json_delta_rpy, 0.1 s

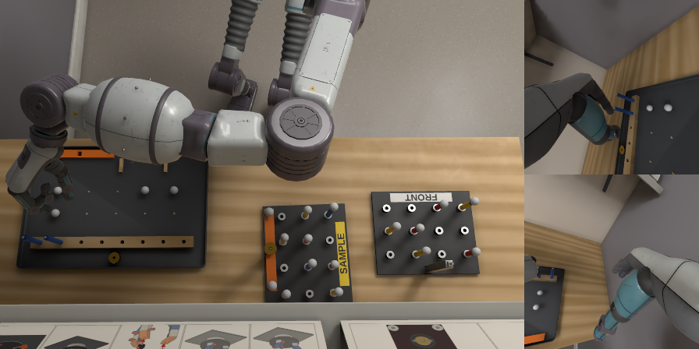R 734 -474 315, 0 0 -100, 98 -20 0, 119, tips 21 -14 152, 30 130 154, 6 130 155. L 768 -240 156, 31 30 -90, -81 57 -9, 15, tips 21 -33 153, 23 -83 155, 9 -55 92. Camera 854 236 1154, -26 -7 -96, -29 96 0

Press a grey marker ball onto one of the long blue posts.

{"right": {"position": {"x": 0.1, "y": 0.0, "z": 0.0}}, "left": {"position": {"x": 3.3, "y": -13.6, "z": -16.6}, "grip": 0.12}}
